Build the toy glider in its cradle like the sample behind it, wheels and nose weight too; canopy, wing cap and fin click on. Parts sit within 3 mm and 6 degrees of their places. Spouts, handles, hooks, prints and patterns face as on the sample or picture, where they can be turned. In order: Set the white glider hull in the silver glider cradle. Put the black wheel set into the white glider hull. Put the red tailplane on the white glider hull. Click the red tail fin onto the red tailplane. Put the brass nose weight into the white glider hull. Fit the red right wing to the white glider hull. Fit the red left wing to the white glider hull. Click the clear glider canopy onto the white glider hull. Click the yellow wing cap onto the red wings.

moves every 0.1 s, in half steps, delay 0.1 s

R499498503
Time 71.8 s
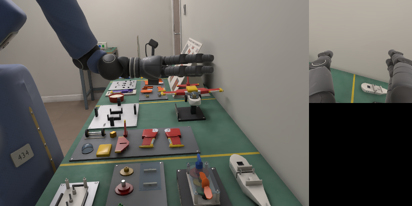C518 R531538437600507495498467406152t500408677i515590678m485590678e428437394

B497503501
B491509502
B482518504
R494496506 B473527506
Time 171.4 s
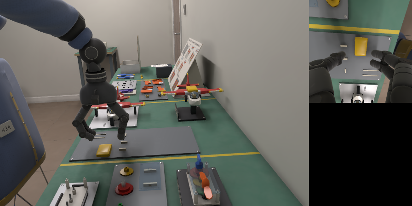C518 R453587438499600501400499498066t500447677i515536664m485536664e409465342

Rt500512487
Rt500511483
Rt500510494i500496498m500496498
Rt500499501i500500499m500499500
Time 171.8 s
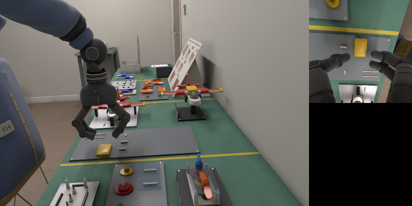C518 R453587437498600501400498498047t500464661i515534660m485534660e409465342

Rt500500498i500501500m500501500
Rt500503498i500498499m500497499
Rt500500498i500501500m500501500
R498500501t500499498
R498508501i500502501
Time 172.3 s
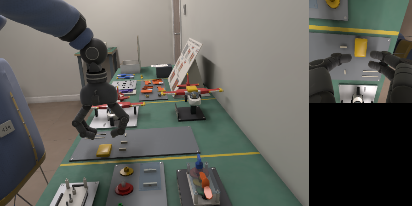C518 R453587437498600500400498498045t500465661i515533659m485533659e409465342

R497518503t500500498
R497528503499502498500
R497532503
R498530501e517512501
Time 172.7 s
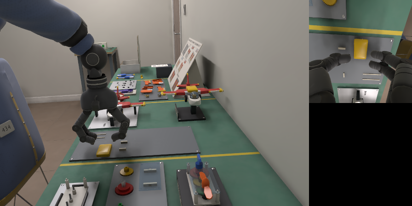C518 R453593438499600500400499499048t500464659i515535660m485534660e413467342

R498526501
R499520503
R499514503
hold
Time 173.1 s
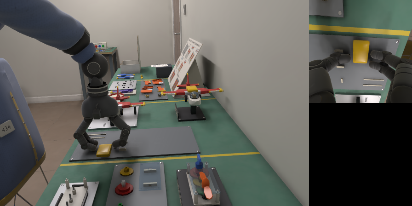C518 R453598438499600500400499499048t500464659i515535660m485534660e415468343

hold
hold
hold
R498498501t500504500i500496500m500496501
Rt500511500i500489500m500490501
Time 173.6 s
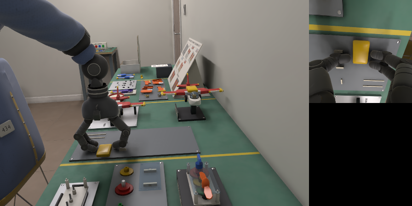C518 R453598438499600500400499499048t500464659i515535660m485534660e416469343

Rt500503499i500498499m500498499
Rt500503500i500498500m500498500
Rt500502498i500497499m500497498
Rm500496499
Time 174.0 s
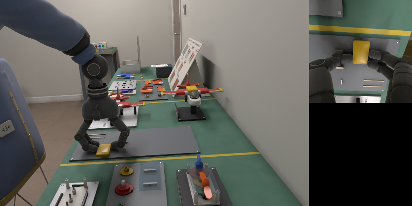C518 R453598437499600500400499499037t500470659i515529660m485529660e416469343

hold
Rt500502499
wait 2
R497490505t500503500
R497482511
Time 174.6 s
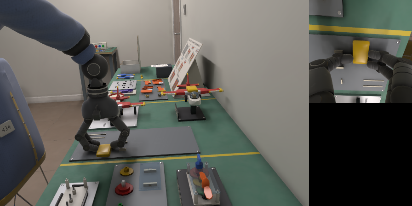C518 R453598437499600500400499499035t500470658i515528660m485528659e416469343

R498472526m500498500
R497466543t500503499i500497499m500497500
R497460566t500504498m500496499e506474551
R497458585t500505498i500496499e512468568
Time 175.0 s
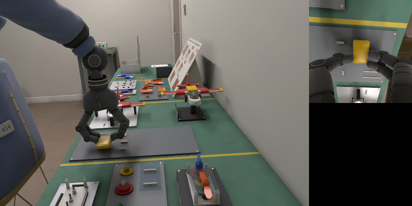C518 R453592444499600500400499499034t500471659i515527660m485527660e416466346

R496460602m500495499e522472579
R495464611t500506497i500495498e526476586
R495468618m500494498e528480592
R493470620e529484594
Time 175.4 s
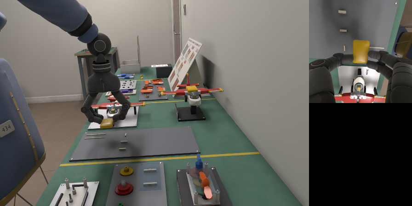C518 R453583470499600499400499499034t500471659i515527660m485527660e421458370

R493476620t500508497i500494498m500493498e528490596
R493482618502502499500e526494599
R495490618t500509496i500493497m500492497e526498599
R496494615e526504599
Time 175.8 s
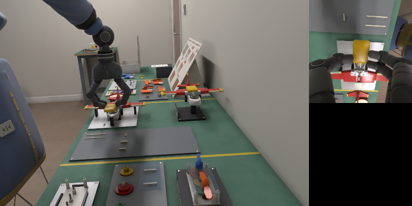C518 R452580492499600499400499499034t500471659i515527660m485527661e425455387

R496500602t500510496i500492497m500491497e522508587
R495504586e518510574
R495508563t500511495i500491496m500490496
R497508543
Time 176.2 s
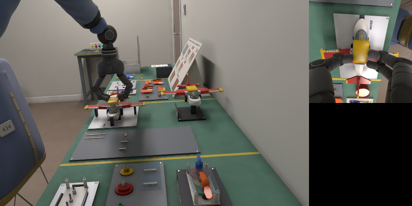C518 R451580513499600499400499499033t500471659i515527660m485527661e429455408

R499504521
R499502509500500500500t500513494i500490496m500489496
hold
hold
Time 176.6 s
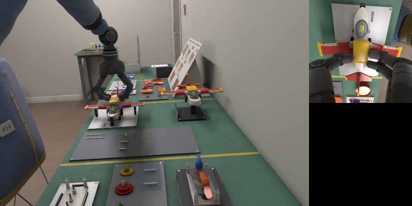C518 R451582517499600499400499500033t500471659i515527660m485527661e431457413

Rt500514493i500489495m500488495
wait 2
R499502503502500499500
R499506503504498499500
R499508503
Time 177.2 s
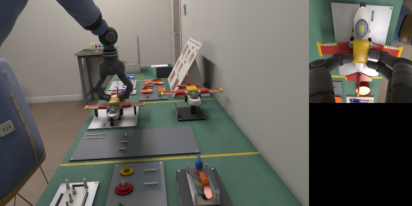C518 R451582517499600501400499499033t500471659i515527660m485527661e431457412

R499508503
hold
R498500501
hold
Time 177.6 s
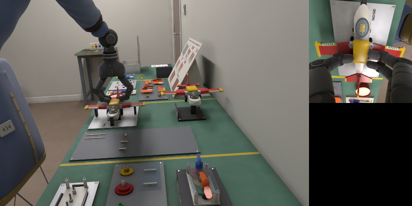C518 R452584517500600501400500499033t500471659i515527660m485527661e433458412

hold
hold
R499506503t500517491i500486494m500486493
R499512503t500518491m500485493
R498516501i500485494
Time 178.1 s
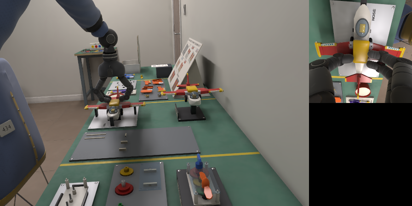C518 R452584517500600501400500499033t500471659i515527660m485527660e433458412

R498522501t500519490m500484493
R498522501i500484494
hold
hold
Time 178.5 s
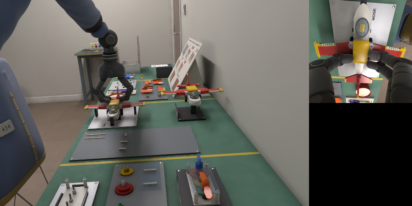C518 R452585517500600502400500499034t500470659i515527659m485527659e433459412

R498508501t500510496i500492497m500491497
R498498501t500500501i500499500m500499500
R498496501t500498500i500501500m500501500
Rt500497500i500503500m500503500
Rt500495500i500505500m500505500
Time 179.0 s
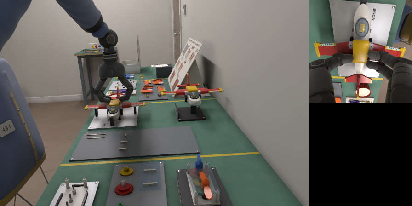C518 R452584517500600501400500499035t500470659i515527659m485527660e433459412

R499496503t500494501i500507502m500507502
R499488503i500506502m500506502e492492501
R498480501
R496468499501500497500
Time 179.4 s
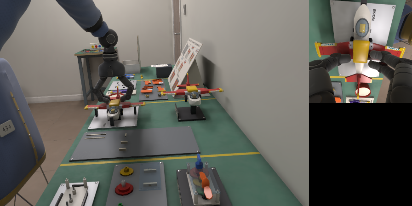C518 R452583517500600501400500499047t500464660i515533661m485533661e432458412

R492458496504500494500m500501500
R487452492511500488500
R483450487515500482500
R480448483518500479500e462480424
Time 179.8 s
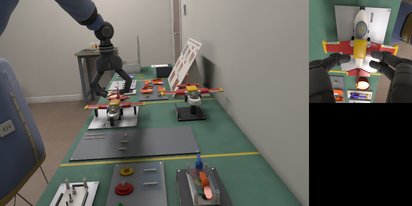C518 R450574515506600507400506499049t500463660i515535661m485535662e426453402

R477450480522500476500e459482419
R475454483522500476500e460486418
R478456484520500479500e464490428
R483466487516500484500
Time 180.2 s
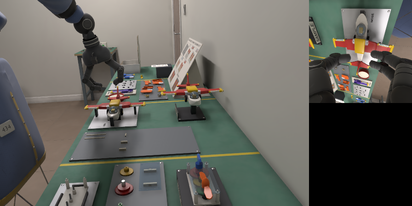C518 R446565512521596520402522501049t500463660i515535661m485535662e418450389

R487476492511500488500
R492488496
hold
R499498503500500500500
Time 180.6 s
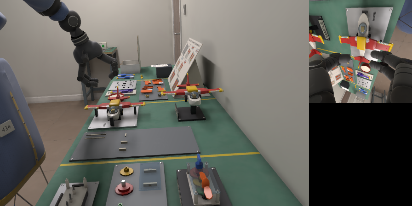C518 R444559510530591528405531503049t500463660i515535661m485535662e413449381

hold
hold
hold
hold
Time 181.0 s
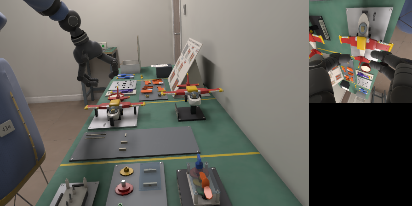C518 R444559510530591528405531503049t500463660i515535661m485535662e413449380

hold
hold
hold
hold
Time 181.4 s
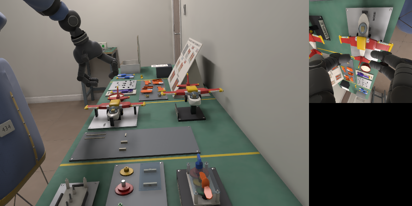C518 R444559510530591528405531503049t500463660i515535661m485535662e413449380

done
